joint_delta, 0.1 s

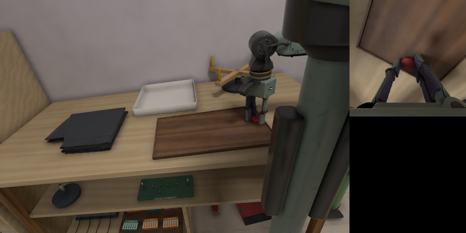R joints 52 102 -77 139 -72 90 -43, 513 106 33, 0 0 -100, 75 66 0, 32. Torso joints 551. Base. Camera -95 243 417, 84 21 -51, 16 -98 -15

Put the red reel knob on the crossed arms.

R499503507490507505493468 B500500500
